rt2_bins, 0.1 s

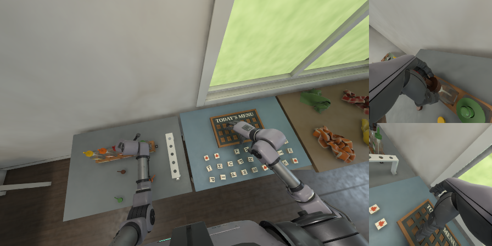R 350 -330 1092, 0 0 -100, 91 42 0, 96, tips 15 -12 123, 26 105 124, 5 106 125, -16 106 122, -40 102 103. L 449 320 950, 0 -1 -100, -51 -86 1, 41, tips 15 -18 124, 23 -75 125, 5 -75 125, -11 -40 66, -27 -38 59. Base. Camera 215 -11 1789, 35 -7 -93, -20 -98 0

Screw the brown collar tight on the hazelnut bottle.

0 128 128 128 128 128 128 0 128 128 128 128 128 128 128 128 128 128 128 128 128 128 128 128 128 128 129 128 171 145 128 128 128 128 128 128 128 128 128 128 128 128 128 128 128 128 128 128
